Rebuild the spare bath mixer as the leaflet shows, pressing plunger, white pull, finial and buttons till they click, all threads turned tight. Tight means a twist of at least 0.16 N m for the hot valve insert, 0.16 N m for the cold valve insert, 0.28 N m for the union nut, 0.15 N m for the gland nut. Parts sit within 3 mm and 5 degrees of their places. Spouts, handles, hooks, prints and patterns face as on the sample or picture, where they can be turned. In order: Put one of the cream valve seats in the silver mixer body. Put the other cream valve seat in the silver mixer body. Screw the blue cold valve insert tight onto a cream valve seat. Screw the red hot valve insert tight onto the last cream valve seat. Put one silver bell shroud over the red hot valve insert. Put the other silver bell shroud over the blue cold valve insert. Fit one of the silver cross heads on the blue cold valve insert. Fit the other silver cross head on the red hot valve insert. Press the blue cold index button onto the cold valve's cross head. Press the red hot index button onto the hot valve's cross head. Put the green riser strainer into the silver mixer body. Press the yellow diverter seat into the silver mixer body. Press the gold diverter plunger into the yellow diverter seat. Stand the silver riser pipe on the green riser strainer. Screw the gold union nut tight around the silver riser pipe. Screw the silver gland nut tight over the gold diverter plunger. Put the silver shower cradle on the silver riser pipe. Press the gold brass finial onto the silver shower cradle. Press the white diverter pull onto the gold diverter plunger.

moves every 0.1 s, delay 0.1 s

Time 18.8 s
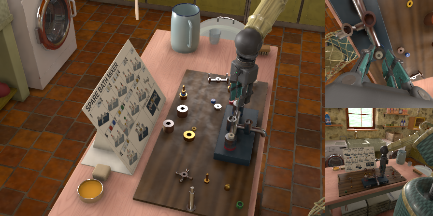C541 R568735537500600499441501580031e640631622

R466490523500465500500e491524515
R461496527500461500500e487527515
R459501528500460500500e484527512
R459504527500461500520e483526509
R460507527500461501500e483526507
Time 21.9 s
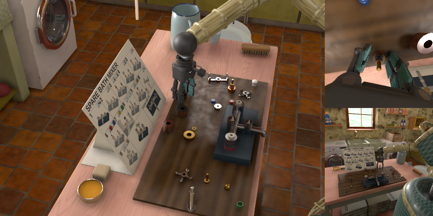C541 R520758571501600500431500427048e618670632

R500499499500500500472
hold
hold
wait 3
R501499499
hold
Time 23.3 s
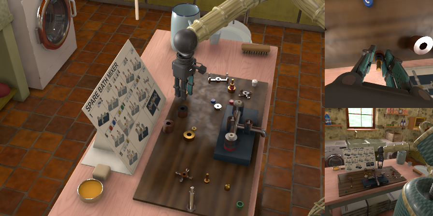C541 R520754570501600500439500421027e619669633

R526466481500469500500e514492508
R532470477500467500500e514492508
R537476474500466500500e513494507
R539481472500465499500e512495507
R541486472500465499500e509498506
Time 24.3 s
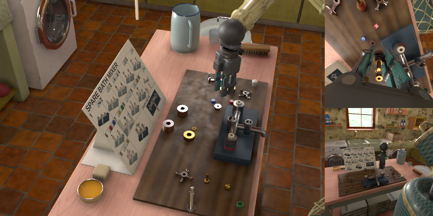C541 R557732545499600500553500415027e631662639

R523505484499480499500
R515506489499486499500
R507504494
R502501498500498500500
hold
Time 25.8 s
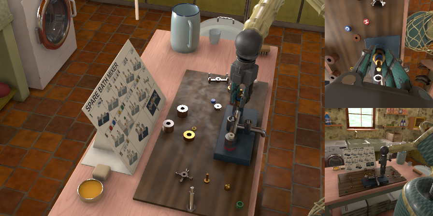C541 R568737537500600500578500438027e630664639

hold
R500501499500522500500e501497499
R500500499500545500500
R500500499500554500500e503487495
R500500499500554500500
R500500499500553500500e504486495
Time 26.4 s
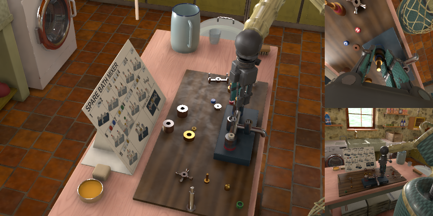C541 R568737537500600500536500407027e631660638

R500500499500554500500
R500500499499554500500e505485494
R500500499500555500500
R500500499500554500500e505484493
R500500499500553500500
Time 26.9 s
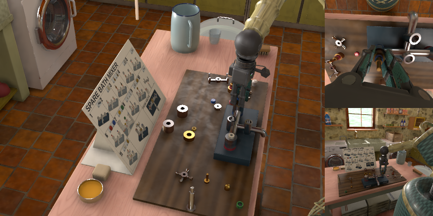C541 R568737537500600500440500420027e633651634

R500500499500553500500e506483491
R500500499500554500500
R500500499500555500500e507480489
R500500499500554500500
R500500499500554500500e506478485
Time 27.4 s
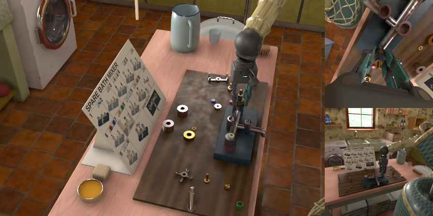C541 R568737537500600500400500507027e636642629

R500500499500553500500
R500500499500553500500e507476482
R500500499500554500500
R500500499500554500500e508474476
R500500499501554500500
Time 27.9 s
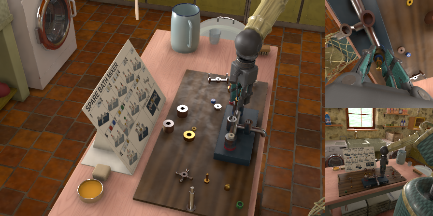C541 R568737537500600499452501588027e640629619

R500500499500554500500e508473471
R500500499500554500500
R500500499500554500500e508473464
R500500499500554500500
R500500499500554500500e508474458
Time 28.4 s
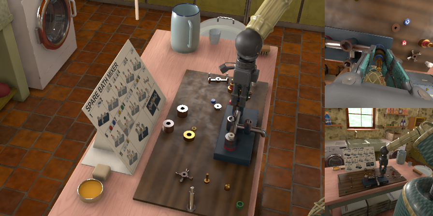C541 R568737537500600499549501587027e645614603

R500500499501550500500
R500500499501531500500e504487473
R500500499500511500500
hold
hold
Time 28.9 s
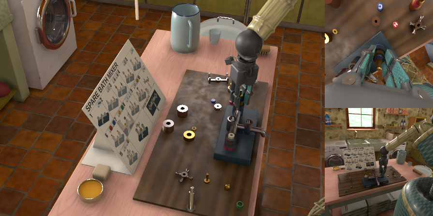C541 R568737537500600500593501536027e649605588

R500501499500499500513
hold
hold
hold
R501499500500488500500
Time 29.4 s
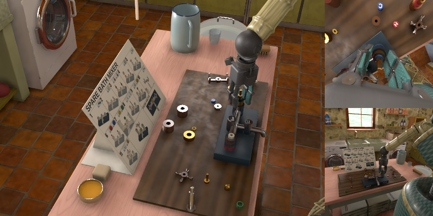C541 R568737537500600499593500537041e648605587

R501499500500467500500
R500500500500451500500e491523540
R499500501500447500500
R499500500500447500500e490529540
R500499499500446500500
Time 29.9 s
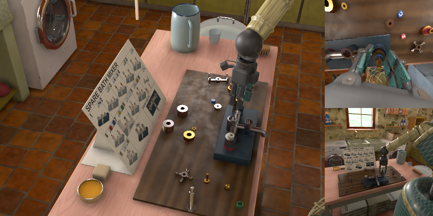C541 R568737537500600499554501584041e646613602

R500499500500446500500e491530533
R500499500500446500500e490529530
R500500499500447500500e490528527
R500500499500446500500
R500500500500446500500e492527521
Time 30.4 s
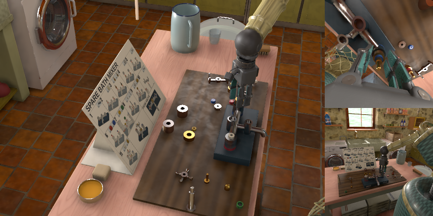C541 R568737537500600499458501591041e640628619

R500499500500446500500
R500500500500447500500e493525517
R500500499500447500500
R501500499500446500500e493522514
R500500500500446500500
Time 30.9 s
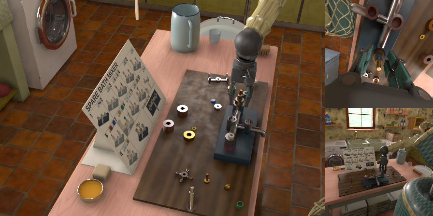C541 R568737537500600499401500513041e637642629

R500500500500446500500e493521511
R500500499500447500500
R501500499500447500500e494519509
R500500499500446500500
R500501500500446500500e495518508
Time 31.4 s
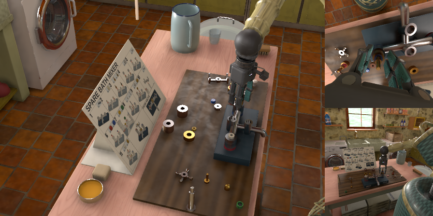C541 R568736537500600500436500423041e633652635

R500500500500446500500
R500500500500446500500e496517507
R500500499500447500500
R500500499500447500500e496515506
R500499499500446500500
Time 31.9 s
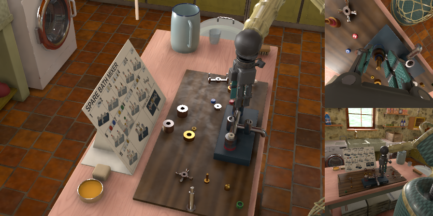C541 R568737537500600500531500405041e631661638

R501500500500458500500
R500500500500479500500
hold
R500500499
R500500499500500500460
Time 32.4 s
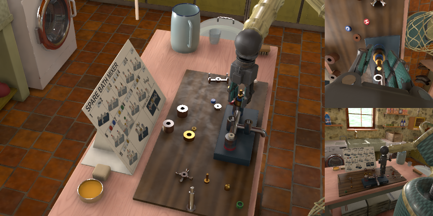C541 R568736537500600500578500438041e630665639

hold
hold
R500500500
hold
hold
R500500500500523500500e501498500
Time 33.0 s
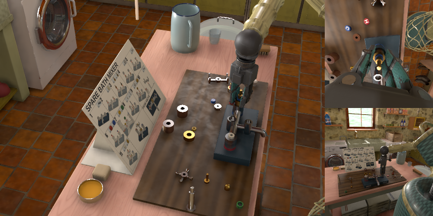C541 R568737537500600500578500438028e630665639

R500500500500545500500
R500500500500554500500e504487496
R501500499500554500500
R501500499500553500500e504486494
R501500499500554500500
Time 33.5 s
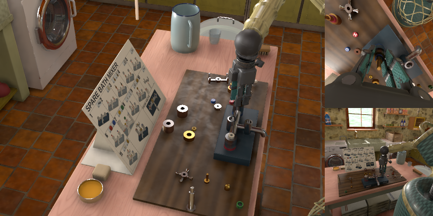C541 R568737537500600499517499401028e631660638

R501500499500555500500e504485494
R501500499500554500500
R500500499500553500500
R500500499500554500500e505483491
R500500498500554500500
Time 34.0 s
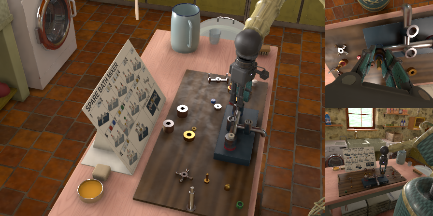C541 R568737537500600500426500433028e634650634

R500500498500554500500e505481489
R500500498500553500500
R500500498500554500500e506479487
R500500498500554500500
R500500498500554500500e506477484
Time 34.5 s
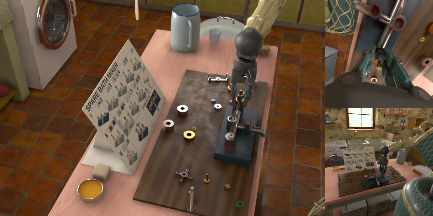C541 R568737537500600500404500527028e637640628

R499500498500555500500
R499500498500554500500e507475479
R499500499500553500500
R499500499500553500500e508473475
R499500499500554500500
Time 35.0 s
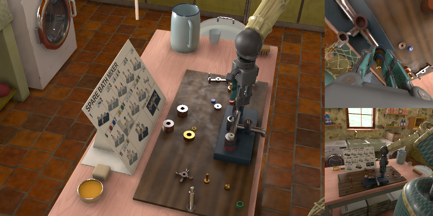C541 R568737537500600499471501596028e641627618

R499500499500554500500e508472468
R499500499500554500500e509473466
R499500499500554500500e509473462
R499500499501553500500e508473459
R499500499501550500500
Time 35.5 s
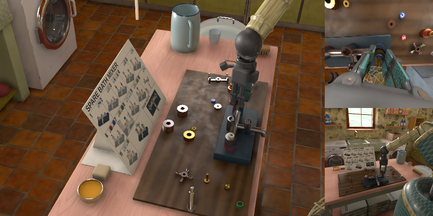C541 R568737537500600499566501576028e646612601

R499500500501532500500
R500500500501511500500
hold
R500500500500500500500
hold
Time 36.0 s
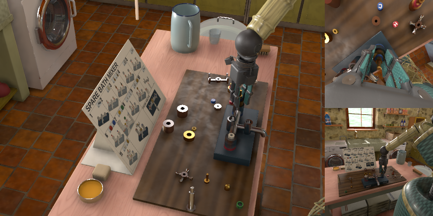C541 R568737537500600499593500537028e648605589

hold
hold
hold
R500500500500500500512
hold
hold
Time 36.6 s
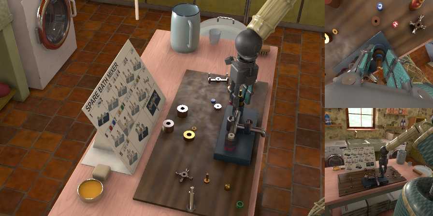C541 R568737537500600499593500536040e648605589

hold
R500500499500498500500
R500500499500481500500
R500500500500461500500e493519533
R500500501500449500500
R500500501500446500500e490529541
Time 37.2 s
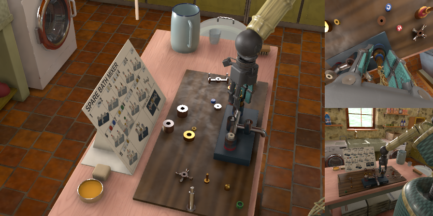C541 R568737537500600499579500561040e647609595

R500500499500446500500
R500500499500447500500e490530535
R500500499500446500500
R500500500500446500500e491529528
R500500499500446500500
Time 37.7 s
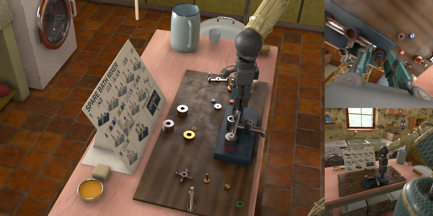C541 R568737537500600499491501600040e642624615

R500500499500446500500e491527523
R500500499500446500500
R500501500500447500500e493525519
R500500500500447500500
R500500500500446500500e493523515
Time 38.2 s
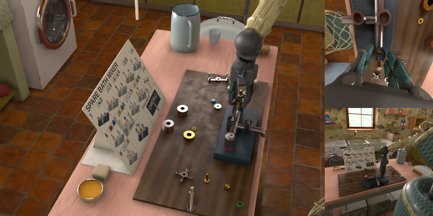C541 R568737537500600500411500545040e637638627

R500500499500445500500
R500501499500447500500e494521512
R500500499500447500500
R501500500500447500500e495519510
R500499500500446500500
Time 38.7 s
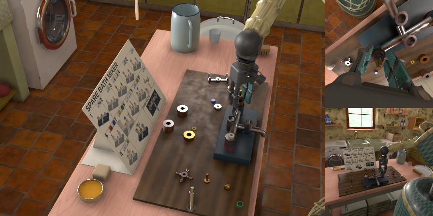C541 R568737537500600500414500449040e634649633

R500500500500446500500e495518508
R500500499500446500500
R500501499500446500500e495517507
R500500499500446500500
R500500500500446500500e495516505
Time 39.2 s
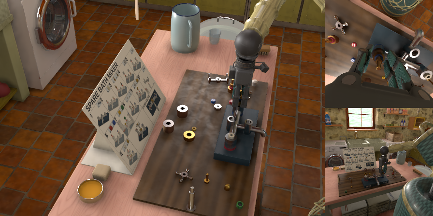C541 R568737537500600500497500400040e631658637

R500500500500446500500
R500500500500447500500e496514504
R501500499500464500500
hold
R500499499500498500500
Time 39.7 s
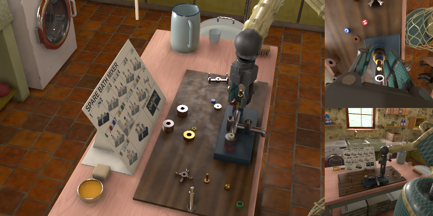C541 R568737537500600499577499436040e629665640

R500499500500500500460
hold
hold
hold
hold
